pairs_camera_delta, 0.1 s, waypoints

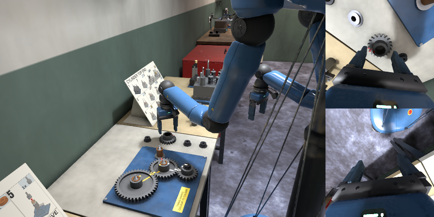R 482 29 1261, 4 90 43, -76 31 -57, 94. L 25 106 1240, 3 90 43, -96 14 -23, 70. Base. Camera 697, -4 -90 -43

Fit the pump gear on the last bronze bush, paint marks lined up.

R: position x=-1 y=+0 z=-1 | L: position x=-1 y=+2 z=+1 rotation rx=+0.1 ry=+0.2 rz=+0.0 | base forward=+0 left=+0 turn_left=+0.0
